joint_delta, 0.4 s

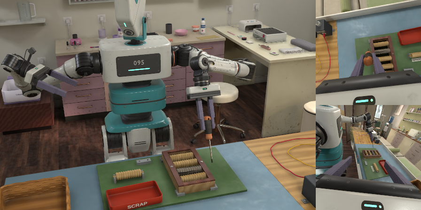R joints -39 57 79 121 -37 93 -50, 265 -317 353, 32 86 -40, 94 -32 7, 128. L joints 79 51 -64 121 69 -99 -115, 489 215 215, 43 1 -90, 2 -100 0, 30. Torso joints 378. Base. Camera 1748 -248 927, -89 18 -42, 21 98 -3

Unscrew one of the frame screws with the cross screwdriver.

R499498498501499500497500 L589408446308659438448470 T502 B500500500
